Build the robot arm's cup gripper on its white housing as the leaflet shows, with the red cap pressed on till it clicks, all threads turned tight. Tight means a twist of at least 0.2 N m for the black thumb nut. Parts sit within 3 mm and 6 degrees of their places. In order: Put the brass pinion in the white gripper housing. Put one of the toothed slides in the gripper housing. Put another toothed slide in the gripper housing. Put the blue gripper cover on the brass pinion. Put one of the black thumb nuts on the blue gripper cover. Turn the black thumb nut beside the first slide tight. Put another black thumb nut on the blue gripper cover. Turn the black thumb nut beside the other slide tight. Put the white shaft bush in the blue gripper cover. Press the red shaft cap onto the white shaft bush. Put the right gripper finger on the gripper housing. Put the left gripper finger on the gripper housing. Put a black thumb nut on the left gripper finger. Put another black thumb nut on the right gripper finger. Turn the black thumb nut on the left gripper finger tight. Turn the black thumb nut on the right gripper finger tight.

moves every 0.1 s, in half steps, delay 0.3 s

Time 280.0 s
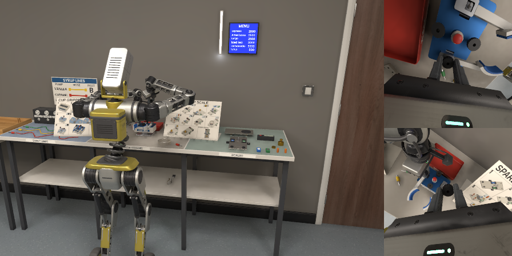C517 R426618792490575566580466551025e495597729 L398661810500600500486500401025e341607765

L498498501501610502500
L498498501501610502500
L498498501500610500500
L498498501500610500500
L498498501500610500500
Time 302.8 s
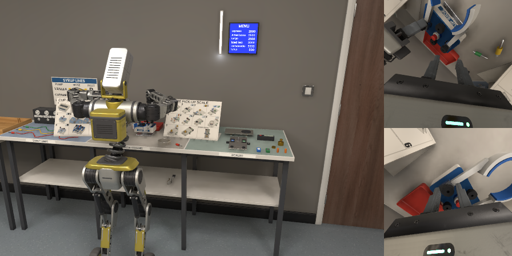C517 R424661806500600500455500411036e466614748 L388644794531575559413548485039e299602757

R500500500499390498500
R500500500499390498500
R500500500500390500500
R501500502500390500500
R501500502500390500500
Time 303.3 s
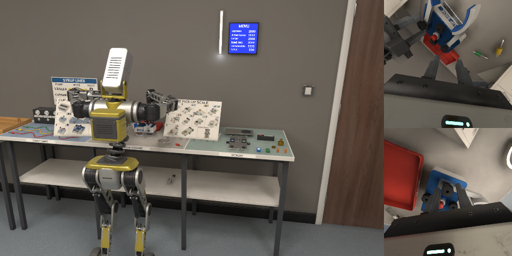C517 R424661806501600500551500414036e466613748 L388644794531575559413548485039e299602757

R498500501500390500500
R500500500500390500500
R500500500500390500500
R500500500499392498500
R500500500499392498500
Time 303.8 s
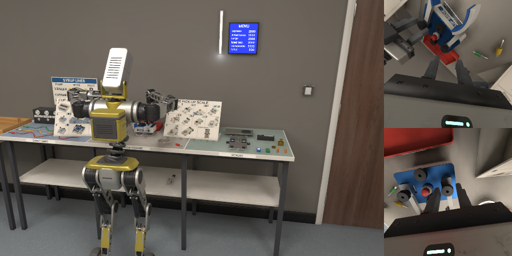C517 R424661806501600500600499499036e466612748 L388644794531575559413548485039e299602757

R500500500498390501500
R500500500498390501500
R500500500500390500500
R499500498500390500500
R500500500500390500500
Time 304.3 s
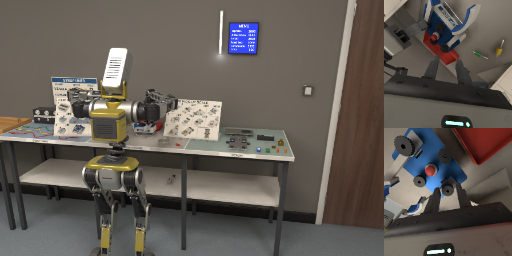C517 R424661806500600500553500585036e466611748 L388644794531575559413548485039e299602757

R500500500500390500500
R500500500500390500500
R500500500500392500500
R500500500500392500500
R500500500499390498500
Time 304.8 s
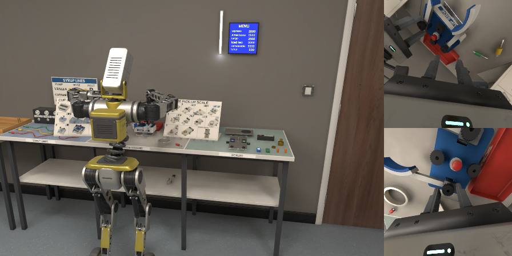C517 R424661806500600500455500589036e466611748 L388644794531575559413548485039e299602757

R500500500499390498500
R500500500500390500500
R500500500500398500500
R500500500500436500500
R500500500500476500500
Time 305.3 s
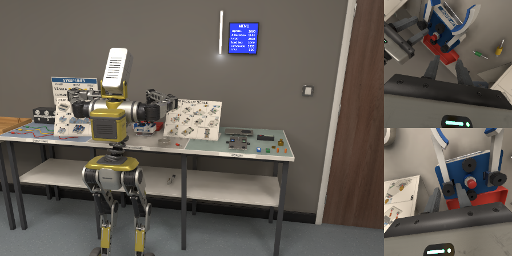C517 R424661806500600500400500508036e466610748 L388644794531575559413548485039e299602757

hold
R500500500500500500464
hold
hold
hold
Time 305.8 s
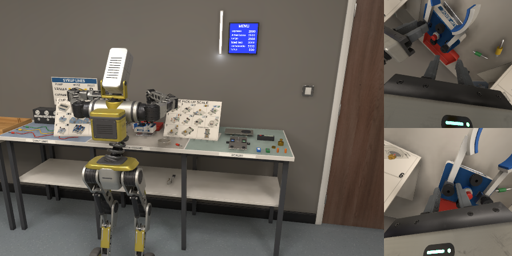C517 R424661806500600500408500460036e466610748 L388644794531575559413548485039e299602757

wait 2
R500500500500546500500
R500500500500592500500
R500500500500608500500
R501500502500610500500
R503500501500610500500
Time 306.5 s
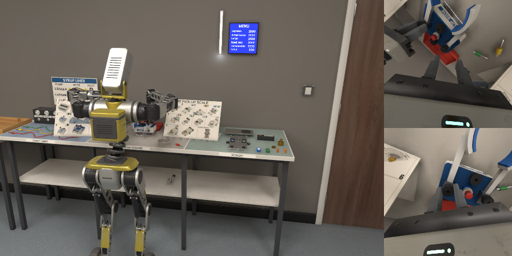C517 R424661806500600500404500472026e466610748 L388644794531575559413548485039e299602757

R503500501500610500500
R502500499500610500500
R502500499502610499500
R502500499502610499500
R503500501502610499500
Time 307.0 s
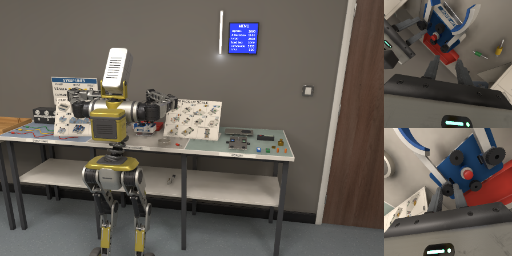C517 R423661806500600500426500567026e466611748 L388644794531575559413548485039e299602757

R503500501500610500500
R503500501500610500500
R503500501502610499500
R502500499501610497500
R504500498499610498500
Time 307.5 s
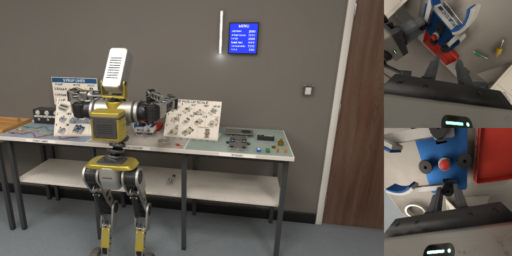C517 R423661806500600500519500598026e466611748 L388644794531575559413548485039e299602757

R504500498500610500500
R504500498500610500500
R502500499499610498500
R502500499499610498500
R502500499499610498500
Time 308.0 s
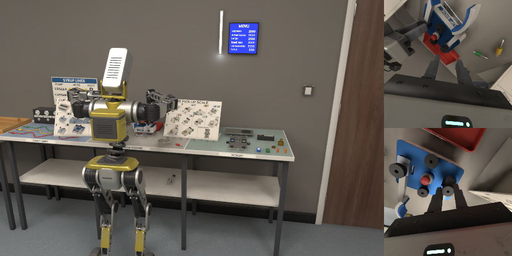C517 R423661806500600500594500535026e466612748 L388644794531575559413548485039e299602757

R502500499499610498500
R502500499499610498500
R502500499499610498500
R502500499499610498500
R502500499499610498500
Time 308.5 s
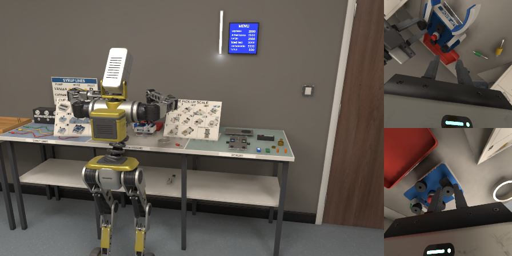C517 R423661806500600500579500439026e466612748 L388644794531575559413548485039e299602757

R502500499500610500500
R502500499500610500500
R500498500500602500510
R500498500499564498500
R500498500500524500500
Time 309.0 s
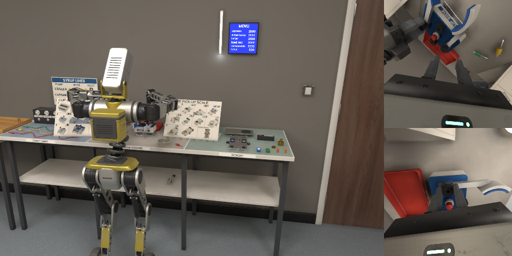C517 R424661806500600500489500401026e466613748 L388644794531575559413548485039e299602757

hold
R500500500500492500500
R500500500500454500500
R500500500500414500500
R500500500499394498500
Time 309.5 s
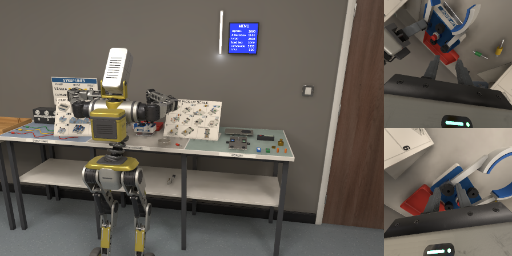C517 R424661806500600500443500418036e466613748 L388644794531575559413548485039e299602757

R500500500499390498500
R499500498498390501500
R500500500498390501500
R500500500500390500500
R498500501500390500500
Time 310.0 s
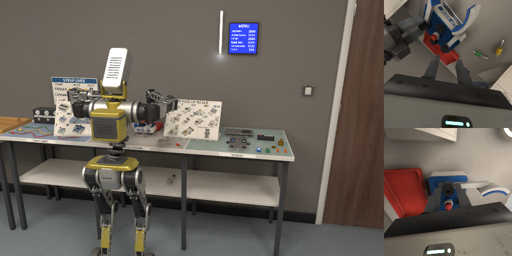C517 R424661806501600500513500401036e466612748 L388644794531575559413548485039e299602757

R500500500500390500500
R500500500500390500500
R500500500500390500500
R500500500500390500500
R500500500500392500500
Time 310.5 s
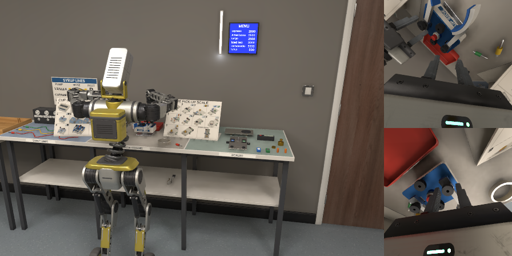C517 R424661806501600500591499459036e466612748 L388644794531575559413548485039e299602757

R500500500500392500500
R500500500500390500500
R500500500500390500500
R500500500500390500500
R500500500500390500500
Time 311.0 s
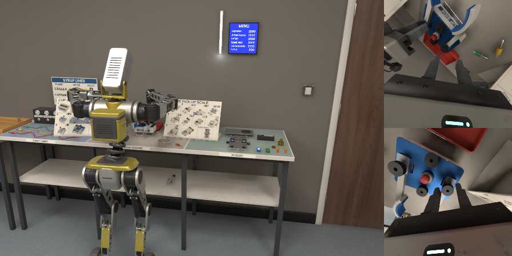C517 R424661806501600500583499556036e466611748 L388644794531575559413548485039e299602757

R500500500500390500500
R500500500499390498500
R500500500499390498500
R500500500500390500500
R500500500500392500500
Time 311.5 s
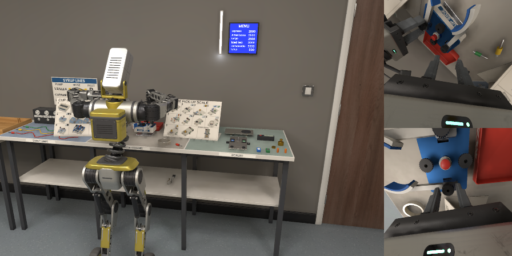C517 R424661806500600501495499600036e467611748 L388644794531575559413548485039e299602757

R500500500500392500500
R500500500497390499500
R500500500497390499500
R500500500500390500500
R500500500500398500500
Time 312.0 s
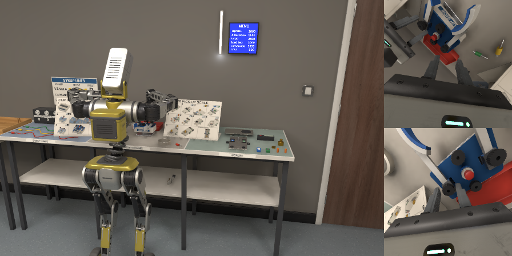C517 R424661806500600501412500548036e467610748 L388644794531575559413548485039e299602757

R500500500500436500500
R500500500500476500500
R500500500
R500500500500500500464
hold
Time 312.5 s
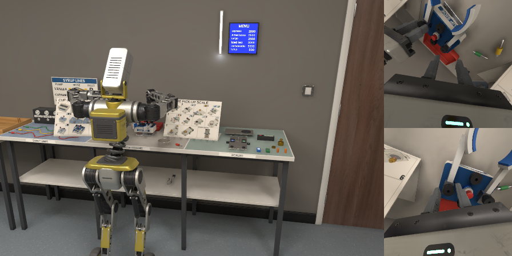C517 R424661806500600500407500462036e466610748 L388644794531575559413548485039e299602757

hold
hold
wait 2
R500500500500546500500
R500500500500592500500
R500500500500608500500
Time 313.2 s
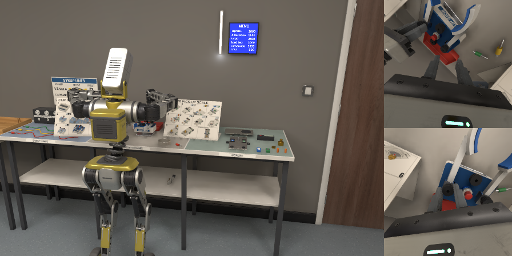C517 R424661806500600500408500460026e466610748 L388644794531575559413548485039e299602757

R502500499500610500500
R502500499502610499500
R503500501502610499500
R503500501500610500500
R503500501500610500500
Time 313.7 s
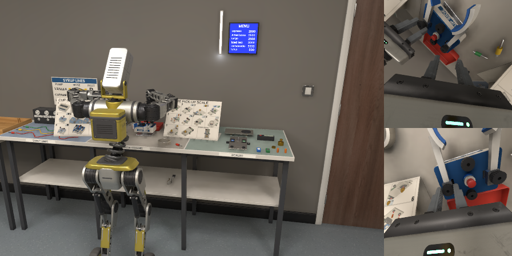C517 R423661806500600499405500532026e466610748 L388644794531575559413548485039e299602757

R503500501502610499500
R503500501502610499500
R503500501502610499500
R503500501502610499500
R503500501501610497500
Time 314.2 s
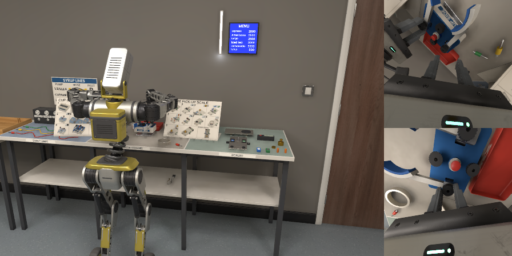C517 R423661806500600500478500598026e466611748 L388644794531575559413548485039e299602757

R504500500499610498500
R504500498499610498500
R504500498501610497500
R504500498501610497500
R504500498499610498500
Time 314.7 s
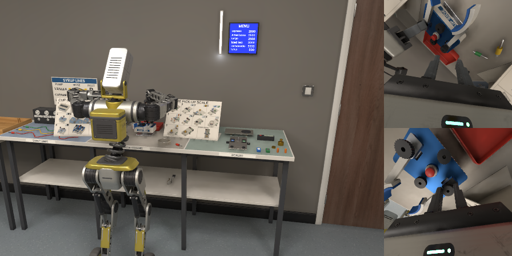C517 R423661806500600500572500570026e466611748 L388644794531575559413548485039e299602757

R504500498499610498500
R502500499499610498500
R502500499499610498500
R502500499499610498500
R502500499499610498500
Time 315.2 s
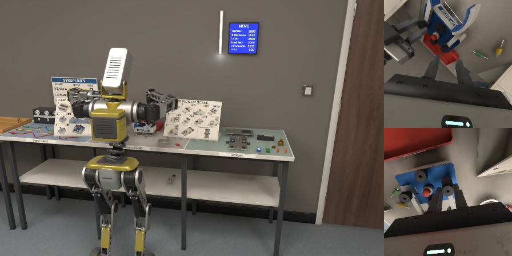C517 R423661806500600501597500475026e466611748 L388644794531575559413548485039e299602757

R502500499499610498500
R502500499500610500500
R502500499500610500500
R502500499498610501500
R502498499497602499510
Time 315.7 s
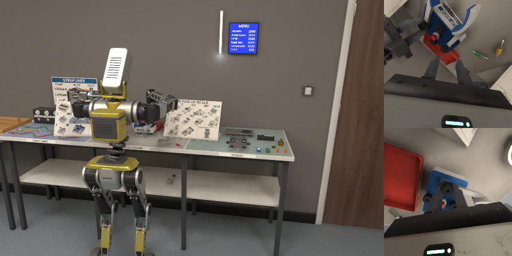C517 R424661806500600500529500404026e466612748 L388644794531575559413548485039e299602757

R500498500499564498500
R497498499500524500500
R497500499
R500500500500492500500
R500500500500456500500
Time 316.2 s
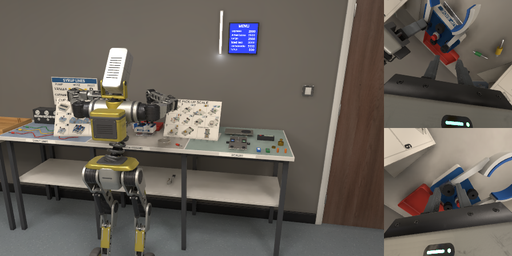C517 R424661806501600500444500417036e466612748 L388644794531575559413548485039e299602757

R500500500500416500500
R500500500500396500500
R500500500500394500500
R500500500500394500500
R500500500500394500500
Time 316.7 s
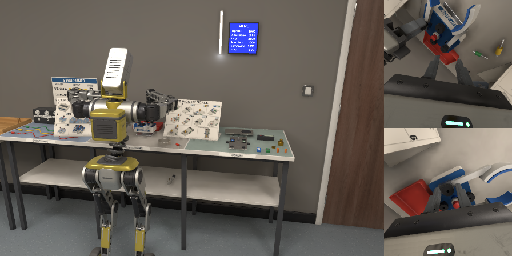C517 R424661806501600500471500404036e466612748 L388644794531575559413548485039e299602757

R500500500499392498500
R500500500499392498500
R500500500500394500500
R500500500500394500500
R500500500500394500500
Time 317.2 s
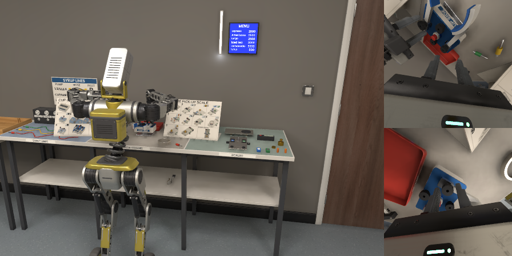C517 R424661806501600500565500424036e466612748 L388644794531575559413548485039e299602757

R500500500500394500500
R500500500500392500500
R500500500500392500500
R500500500500394500500
R500500500499394498500
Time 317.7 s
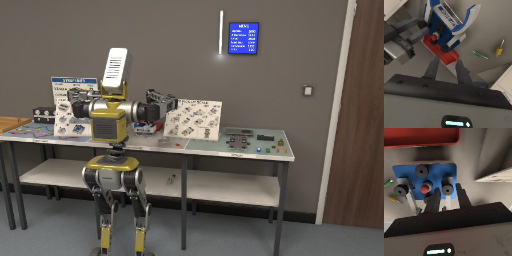C517 R424661806501600500599499512036e466611748 L388644794531575559413548485039e299602757

R500500500499394498500
R500500500500394500500
R501500502498394501500
R500500500500392500500
R500500500500392500500
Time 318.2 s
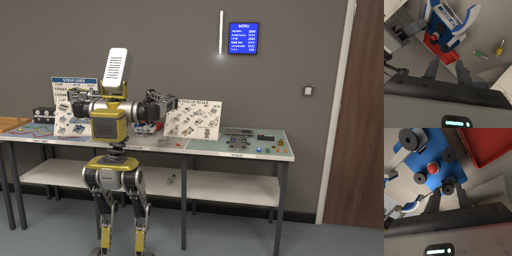C517 R424661806501600500544499590036e466611748 L388644794531575559413548485039e299602757

R500500500500394500500
R500500500499394498500
R500500500499400498500
R500500500500438500500
R500500500500478500500
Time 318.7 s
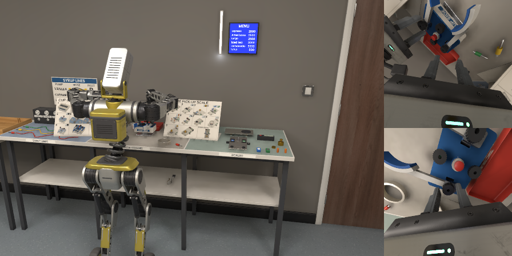C517 R424661806500600500448500586036e467610748 L388644794531575559413548485039e299602757

hold
R500500500500500500464
hold
hold
hold
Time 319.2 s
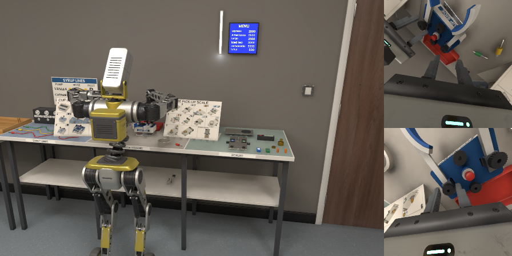C517 R424661806500600500415500552036e466610748 L388644794531575559413548485039e299602757

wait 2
R500500500500542500500
R500500500500582500500
R500500500500598500500
R500500500500598500500
R500500500501598502500
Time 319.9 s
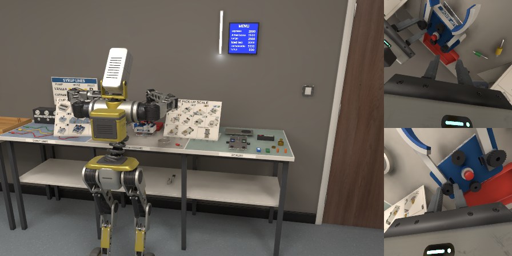C517 R424661806500600500421500562025e466610748 L388644794531575559413548485039e299602757

R502500499501598502500
R500500500502598499500
R500500500502598499500
R501500502502600499500
R503500501501600502500
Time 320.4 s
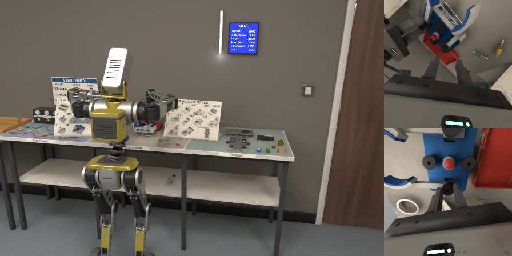C517 R424661806500600500501500600025e466610748 L388644794531575559413548485039e299602757

R503500501500598500500
R503500501502598499500
R503500501501600497500
R503500501502598499500
R503500501500590500500
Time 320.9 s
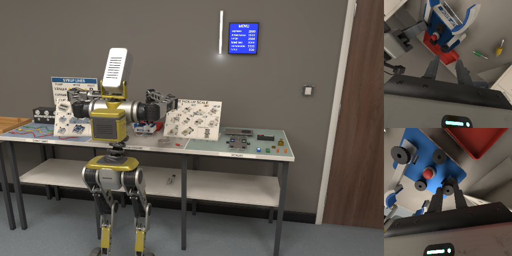C517 R423661806500600500580500560025e466611748 L388644794531575559413548485039e299602757

R503500501499582498500
R503500501499578498500
R503500501501576497500
R503500501502572499500
R502500499500566500500
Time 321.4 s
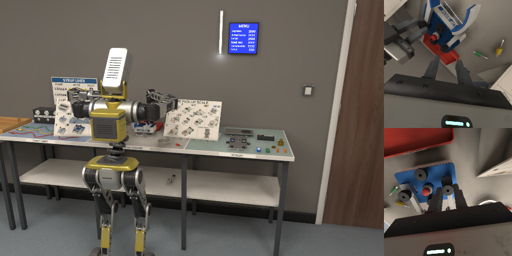C517 R423661806500600500598500481025e466611748 L388644794531575559413548485039e299602757

R502500499500562500500
R502500499499556498500
R502500499499536498500
hold
R502500499500504500500
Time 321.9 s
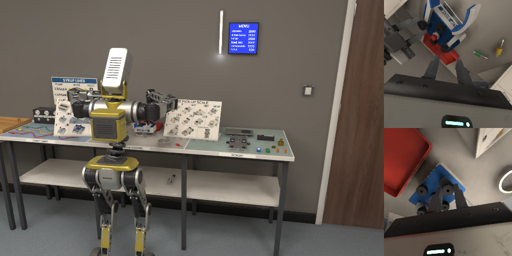C517 R423661806500600500570500429026e466611748 L388644794531575559413548485039e299602757

hold
R502500499500506500500
R502500499500526500500
R502500499500544500500
R502500499500536500500
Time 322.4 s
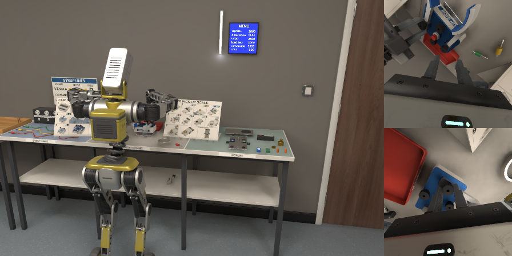C517 R423661806501600500558500419025e466611748 L388644794531575559413548485039e299602757

hold
hold
hold
R502500499497528499500
R502500499497548499514
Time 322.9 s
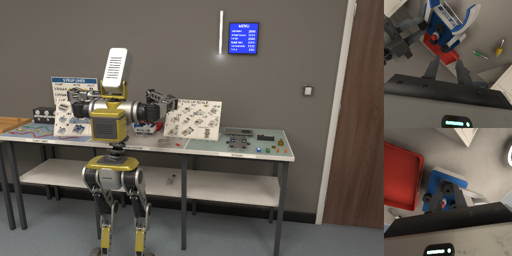C517 R423661806500600501540500408025e466612748 L388644794531575559413548485039e299602757

R502500499500536500500
hold
R497500499500504500500
hold
hold
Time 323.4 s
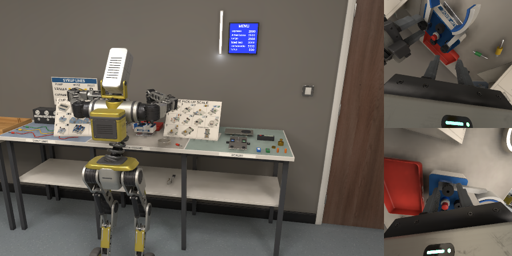C517 R424661806501600500519500402039e466612748 L388644794531575559413548485039e299602757

hold
R500476500
R500450500503500501500
R500432496516500501500e528478488
R502432490529500504500
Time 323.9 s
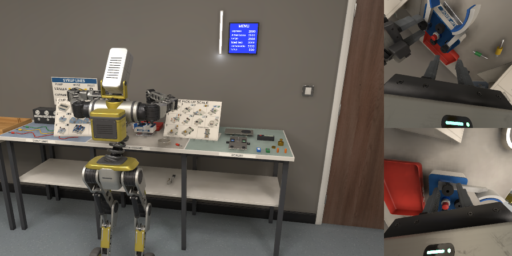C517 R424661806501600500517500402039e466612748 L388644794531575559413548485039e299602757

R504436487534500505500
R503444483534500505500
R502448481536500504500
R503448479536500504527
R504444476533500504500
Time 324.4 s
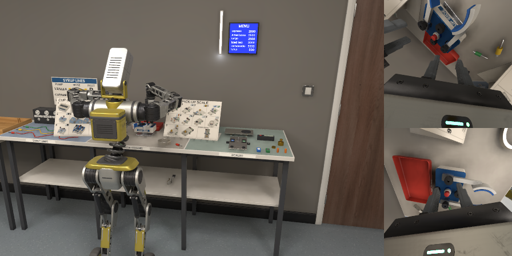C517 R424645804498598518517518403039e475606744 L388644794532575559413548485039e299602757

R503444474529500504500
R501464484517500503500
R501488493
hold
hold
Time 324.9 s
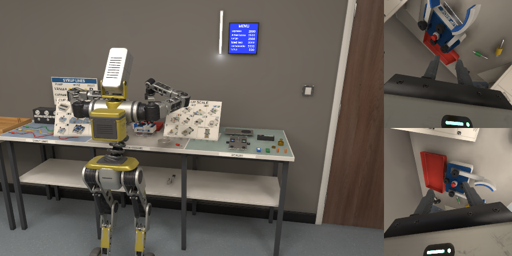C517 R425630798494588547516548414066e487603736 L388644794532575559413548485039e299602757

hold
hold
hold
hold
hold
